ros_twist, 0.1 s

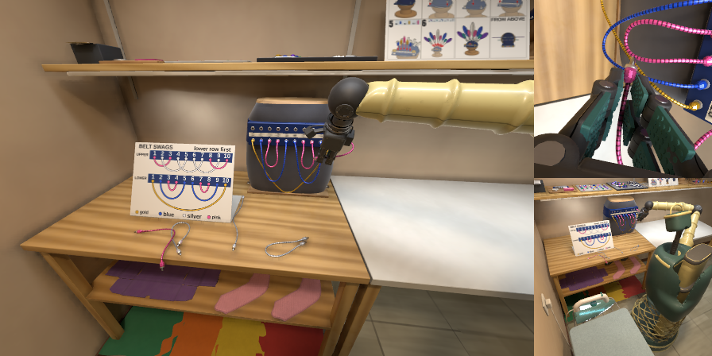R 679 -299 1063, 55 -15 -82, 72 -42 56, 12. Head -9 28. Camera 140 -15 1290, 87 -14 -47, -16 -99 0

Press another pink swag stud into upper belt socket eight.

twist: {linear: {x: 0.034, y: 0.025, z: 0.079}, angular: {x: 0.89, y: -0.07, z: -1.35}}
gripper: {position: 0.000}
head: {pan: 0.00, tilt: 0.00}
